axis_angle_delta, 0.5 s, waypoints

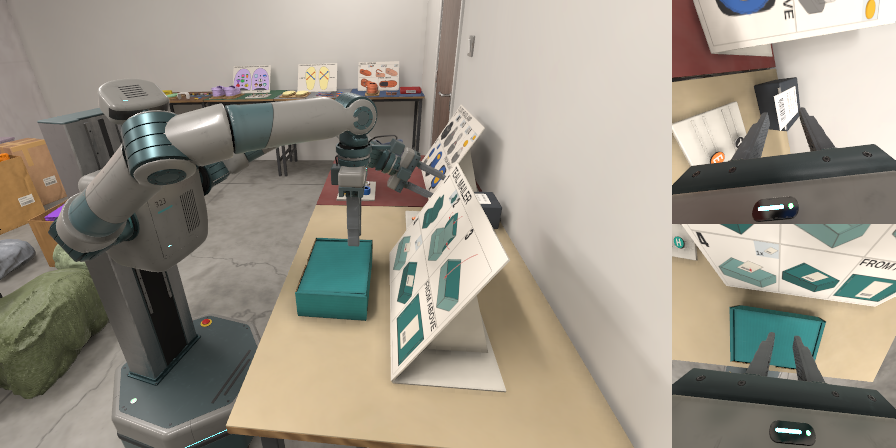R 689 -82 974, 0 0 -100, 19 -98 0, 34. L 847 360 921, 88 17 -44, 43 8 90, 56. Base. Camera 893 -749 1367, -31 83 -46, 94 33 -4

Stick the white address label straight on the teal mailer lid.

right position: 0.0 -0.2 -0.1
left position: 0.1 -0.3 0.1; rotation: -0.88 0.37 0.30 0.7
base: 0.0 0.0 0.0
